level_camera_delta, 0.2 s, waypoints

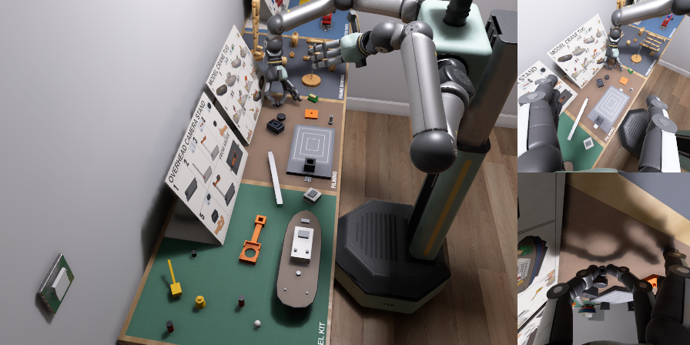R 91 1161 1545, 10 86 -49, 95 7 31, 9, tips 0 -16 145, 23 89 139, 0 11 147, -23 89 139. L 234 727 1193, -37 64 67, 91 11 40, 126, tips 0 76 145, 23 -74 147, 0 -74 147, -23 -74 147. Base. Camera 1188, 1 72 70, 100 -1 0

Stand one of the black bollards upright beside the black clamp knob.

R500500501500500500491t500504499i500502499m500494498r500501499 L500500500 B500500500
